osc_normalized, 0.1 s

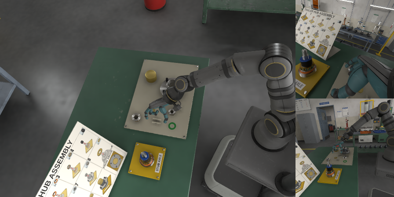R 496 196 110, -15 48 -86, 96 28 -1, 46, tips 13 -1 102, 13 80 103, 5 37 62. Base. Camera 201 484 1059, 35 -33 -88, -84 -52 -14

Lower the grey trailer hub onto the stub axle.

[0.025, -0.131, 0.005, 0.014, 0.004, -0.011, -0.15, 0.000, 0.000, 0.000, 0.000, 0.000, 0.000, 0.000, 0.000, 0.000, 0.000, 0.000, 0.000]
